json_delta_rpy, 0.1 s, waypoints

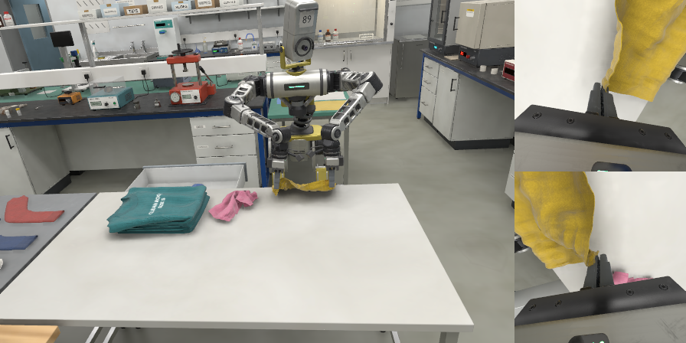R 554 -93 875, 11 -14 -98, 99 0 11, 2. L 555 127 876, 11 0 -99, -99 0 -11, 2. Base. Camera 1893 15 1571, -90 -12 -42, -9 99 -8

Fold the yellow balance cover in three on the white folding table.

{"right": {"position": {"x": 16.1, "y": 0.3, "z": -7.7}, "rotation": {"roll": 0.1, "pitch": 0.1, "yaw": 0.1}, "grip": 0.05}, "left": {"position": {"x": 14.8, "y": 0.0, "z": -8.0}, "rotation": {"roll": -0.1, "pitch": -0.1, "yaw": 0.4}, "grip": 0.00}, "base": {"forward": 0.2, "left": -0.2, "turn_left": 0.0}}
